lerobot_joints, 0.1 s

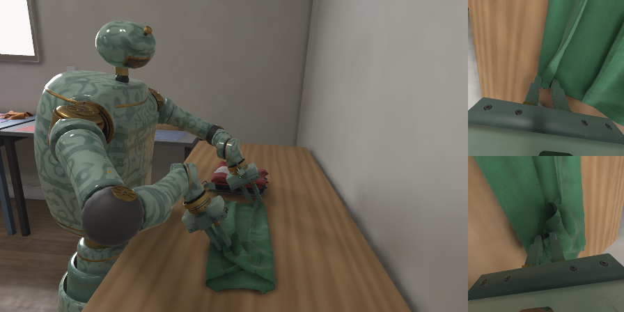R joints 82 55 -97 138 64 -99 31, 438 -197 36, 52 0 -85, 85 -2 52, 16. L joints 71 29 -77 113 71 -110 23, 525 91 34, 50 -1 -87, -87 0 -50, 22. Torso joints 253. Base. Camera 488 -887 501, -5 95 -30, 100 6 5
{"right_j1.pos": 82.0, "right_j2.pos": 54.6, "right_j3.pos": -97.3, "right_j4.pos": 138.3, "right_j5.pos": 63.9, "right_j6.pos": -98.9, "right_j7.pos": 31.2, "right_grip.pos": 14, "left_j1.pos": 71.0, "left_j2.pos": 29.4, "left_j3.pos": -77.4, "left_j4.pos": 113.0, "left_j5.pos": 70.9, "left_j6.pos": -109.8, "left_j7.pos": 22.7, "left_grip.pos": 20, "t1.pos": 253.1, "forward.pos": 0.0, "left.pos": 0.0, "turn_left.pos": 0.0}

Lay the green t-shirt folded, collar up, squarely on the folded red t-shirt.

{"right_j1.pos": 83.7, "right_j2.pos": 54.7, "right_j3.pos": -96.6, "right_j4.pos": 138.5, "right_j5.pos": 69.0, "right_j6.pos": -99.5, "right_j7.pos": 30.7, "right_grip.pos": 14, "left_j1.pos": 72.6, "left_j2.pos": 28.7, "left_j3.pos": -76.7, "left_j4.pos": 111.0, "left_j5.pos": 80.9, "left_j6.pos": -112.4, "left_j7.pos": 22.7, "left_grip.pos": 20, "t1.pos": 253.1, "forward.pos": 0.0, "left.pos": 0.0, "turn_left.pos": 0.0}
